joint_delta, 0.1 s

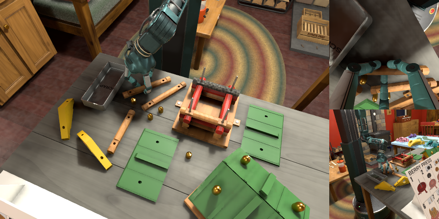R joints 23 -7 97 -37 -80 -99, 313 -164 16, 5 2 -100, 16 99 3, 23, tips 0 -18 151, 15 9 150, -21 12 152. Torso joints 790. Base. Camera 818 -150 590, -56 8 -82, 10 99 2

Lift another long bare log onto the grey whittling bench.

R500500501499500500485t500497500i501500500m505497498 B500500500
